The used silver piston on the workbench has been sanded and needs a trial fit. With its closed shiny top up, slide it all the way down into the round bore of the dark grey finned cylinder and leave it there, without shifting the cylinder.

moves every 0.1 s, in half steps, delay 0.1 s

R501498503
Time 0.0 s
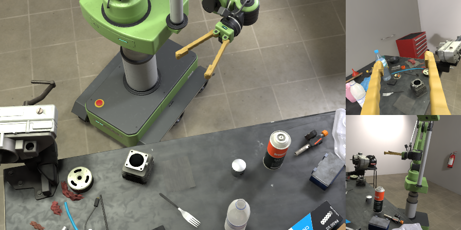C561 R508813467434507425425503566096e465737593

R506504499503498499500
R513512492509496501496
R519524482516492501500
R526534474523490501496
R532542469526486500500
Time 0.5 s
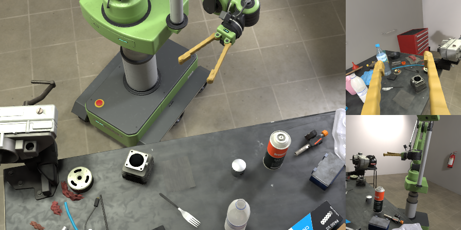C561 R511817463437514423422497563091e466738593

R539548466529482500496
R540550464530480498500
R541550462530478498496
R540552461528478497500
R541556462527476496497
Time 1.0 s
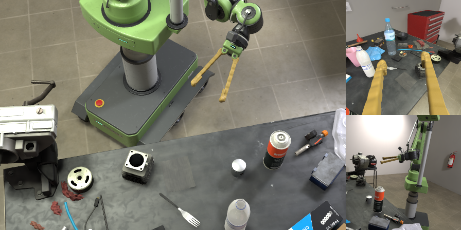C561 R521831453451536421413482546081e469739589

R541560462525474495500
R539560463523474494500
R539564466524472492500
R538570468523470491497
R537574469518470490500
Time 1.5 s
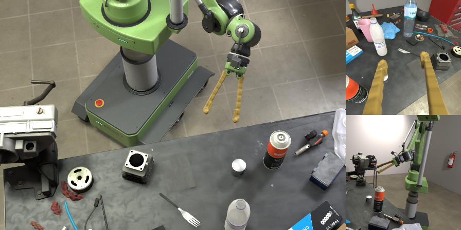C561 R532848442473556422404480519077e472740582

R534578470515470488500
R533586471512470486500
R531590475510468485500
R530588476505470484500
R528584480503474485500
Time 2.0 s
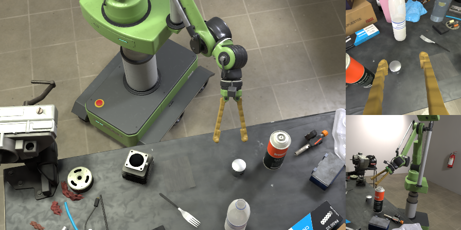C561 R541872433503566425401491489075e476744571

R523570484502478487500
R518550488499484490500
R510528495499492494500
hold
hold
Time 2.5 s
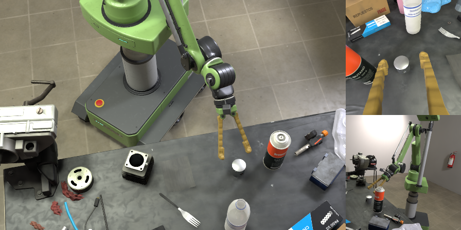C561 R545886429520564426403500474075e481750559

hold
hold
hold
hold
R503498502
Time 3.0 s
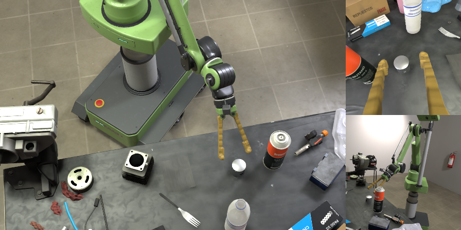C561 R545886429519564426403500474075e481750559

hold
hold
R503502502
R510512499
R516526494500500500496
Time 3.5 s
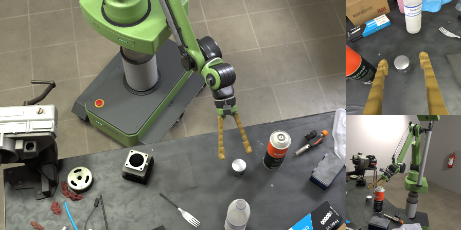C561 R546887429519564426403500474075e482750559

R517536489
R516540487500500500492
R513536484
R508532484500500500460
R504528486500500500460
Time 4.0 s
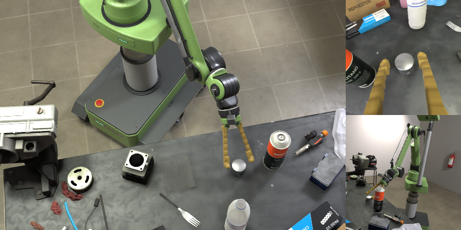C561 R549897425520564426403500474066e487756551

R505524489500500500460
R504514493502500501460
R503504499502500501460
R502500501500500500490
R502500501500500500490
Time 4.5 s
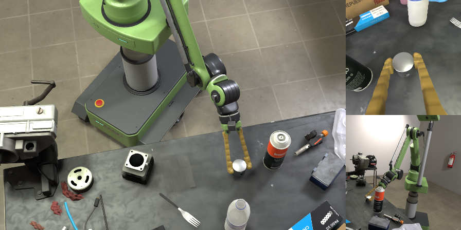C561 R550901423520564426403500474046e490760546

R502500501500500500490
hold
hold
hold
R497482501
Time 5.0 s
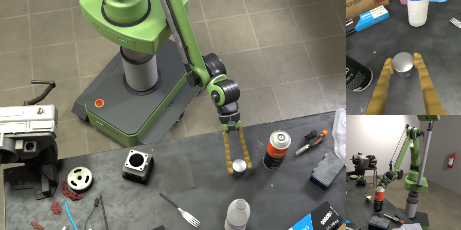C561 R550901423520564426403500474046e490760546

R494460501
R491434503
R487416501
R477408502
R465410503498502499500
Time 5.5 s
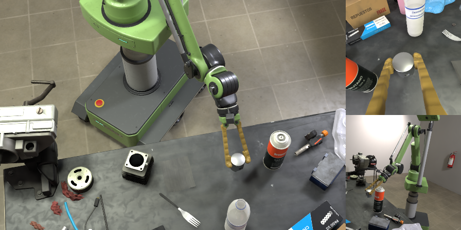C561 R547885423520565427403500474046e483753554

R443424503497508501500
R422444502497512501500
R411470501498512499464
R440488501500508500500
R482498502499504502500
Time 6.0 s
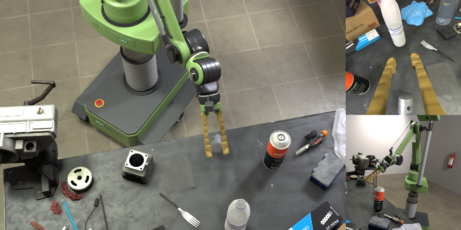C561 R528870423515565425402501482034e470744568

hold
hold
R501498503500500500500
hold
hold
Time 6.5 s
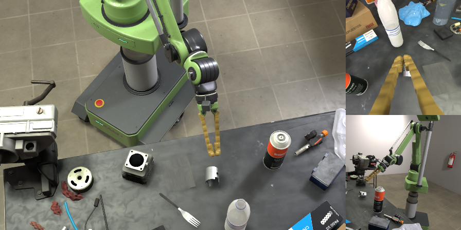C561 R527870423514565425402500482000e470744568

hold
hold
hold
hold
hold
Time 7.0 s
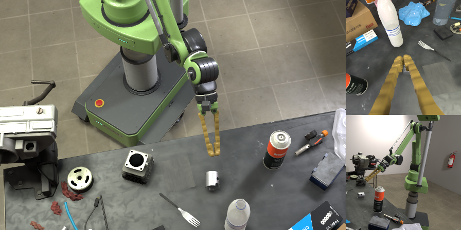C561 R527870423514565425402500482000e469744568

hold
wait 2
R502500504503512488510
R502504504506526473523
R501506506511542457500
R502508508515554445540
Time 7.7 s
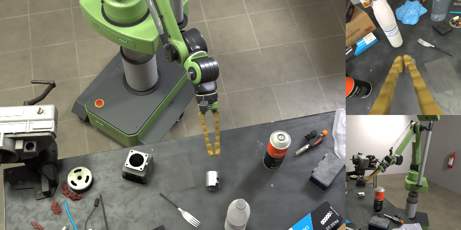C561 R527871423513565425401511492000e470744568

R501508510514560438500
R501508510514562438540
R501508510514564438533
R502512511514564438535
R502514511513566437500
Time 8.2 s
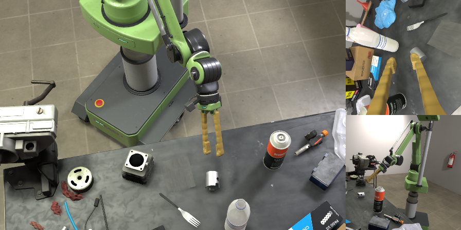C561 R527874425509568428433558546040e471744568

R501514510512566438500
R501516510512566441514
R501518510512566441500
R501520510511568440504
R502520508508568441500
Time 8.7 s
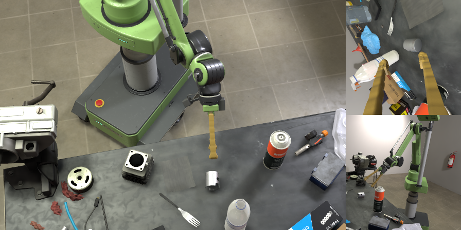C561 R527878428506572431513568572072e472745566

R501522510508568443500
R501524510508570443500
R501526510507570442500
R501526510506570444500
R501524510505568446500
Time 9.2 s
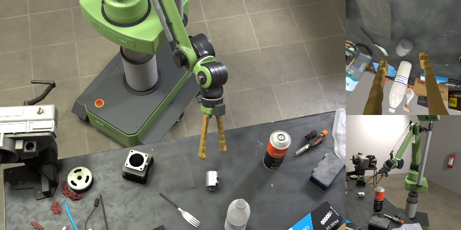C561 R527885430501575433584535541075e476747562

R502520508505556456500
R501514506505540467500
R501508503502524482500
R501502503
hold
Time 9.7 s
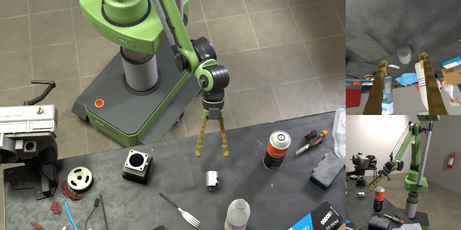C561 R526890431499577436600500498075e478749559

hold
R503512488
R503528473
R504540464
R504542462500500500494
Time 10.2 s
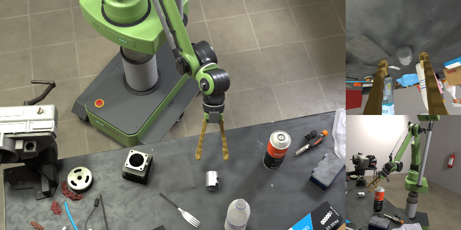C561 R527893428498577436600500498075e479751556

R502542463
R501536469500500500491
R502528475
R501524479
R502514489
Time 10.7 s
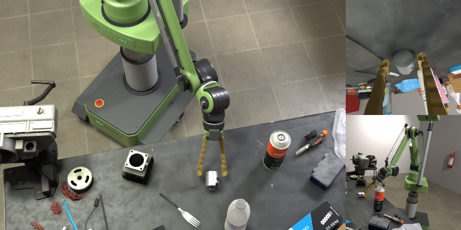C561 R527904419498577436600500498065e484759544

hold
hold
R502498501500500500460
R502498501500500500460
R501498503500500500460
hold
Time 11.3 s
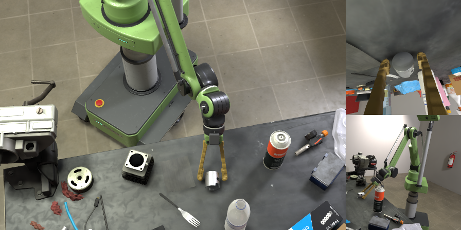C561 R527906417499577436600500498064e485760542

R502498501500500500460
R502498501500500500460
R502498501500500500490
R501498503500500500490
R501498503500500500490
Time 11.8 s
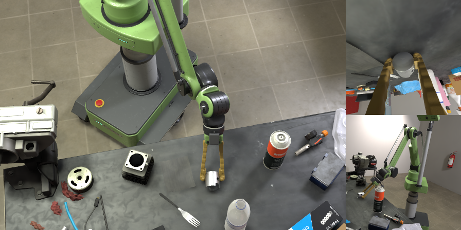C561 R527906417499577436600500498046e485760542

hold
hold
R502500501
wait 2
R497482501499508490500
R492462502501520479500
R485440505502532468500
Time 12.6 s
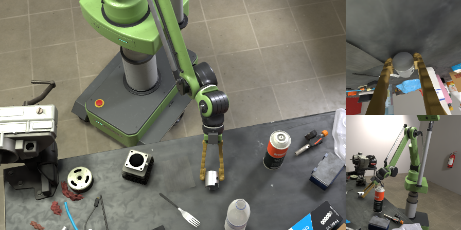C561 R526904417500577436600495493046e484759543

R482424505503540459500
R480414506503546452500
R477414506502548449500
R471424505505550448500
R465434506505550448500
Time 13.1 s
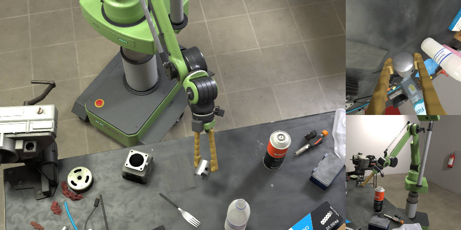C561 R520883418507578438578457454046e473749557

R459448504505552448500
R452458507505552448500
R447470508508552448500
R441480509508552448500
R437488509508554448500
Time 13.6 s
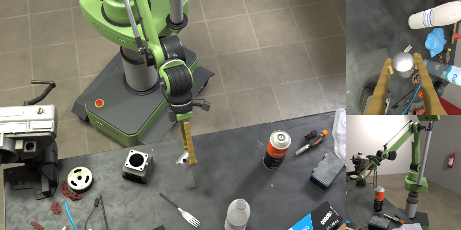C561 R507871420516577438517436425046e462743568

R434494509509554446500
R431496510509554446500
R431496510509554446500
R432496508509554446500
R432498508509552446500
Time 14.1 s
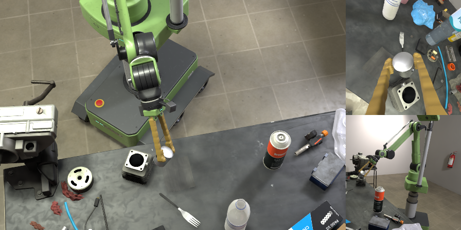C561 R488870422522572434447453430046e455740574

R432498508508550448500
R434500509507548449500
R437506509506544454500
R442512508506536461500
R458520506504522476500
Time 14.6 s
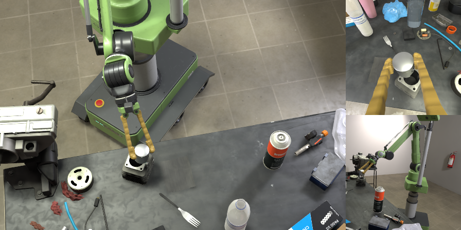C561 R469872424526565428408494461046e450740576

R475524505
R489516502
hold
hold
hold
